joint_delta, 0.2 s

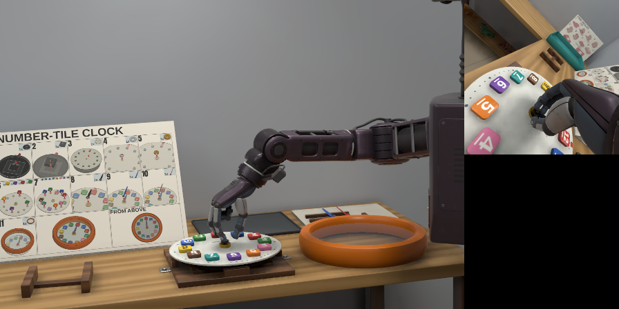R joints 69 50 -70 98 71 -58 11, 556 -149 843, 1 1 -100, 81 59 2, 12, tips 13 28 104, 20 53 105, 5 52 105, -8 34 55, -18 33 50. Torso joints 561. Base. Camera -86 1244 1276, 40 -90 -17, -91 -40 -4

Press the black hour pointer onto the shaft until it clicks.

R519519511511528472488488t504529486i498483493m499485493r500500497l501500498 B500500500
